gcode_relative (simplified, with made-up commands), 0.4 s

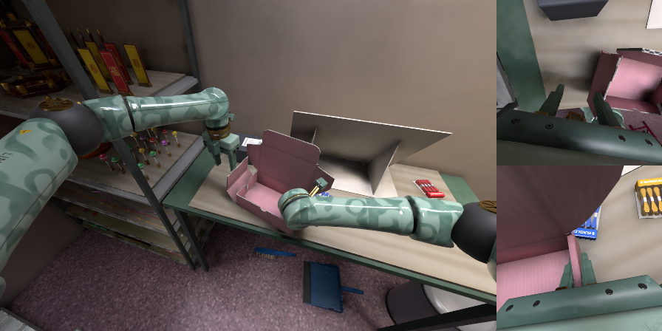R 524 -100 33, 57 -24 -79, -38 -92 0, 9. L 586 175 127, -2 -7 -100, -39 -92 7, 56. Base. Head 11 43. Camera 158 16 547, 72 14 -69, 19 -98 0

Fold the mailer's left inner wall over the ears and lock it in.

T1 G91 G1 X0.0 Y0.0 Z0.0 A-0.2 B0.2 C0.1 S0.0
T2 G91 G1 X-21.9 Y-52.0 Z-3.3 A2.7 B-1.1 C-0.1 S56.0
